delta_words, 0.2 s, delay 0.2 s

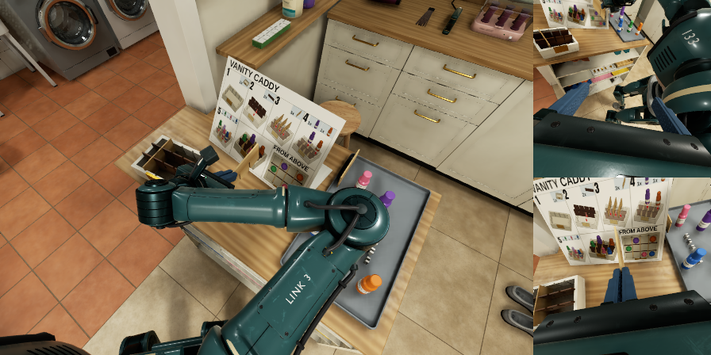R -91 485 313, 41 64 65, 85 0 -53, 3. L -606 358 35, 80 59 12, 24 -13 -96, 110. Base. Camera 1542, -1 84 54, 100 1 0

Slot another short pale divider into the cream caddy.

R left 89 down 14 away 41 ccw 2 close 3 L right 0 tipaway 0 B500500500
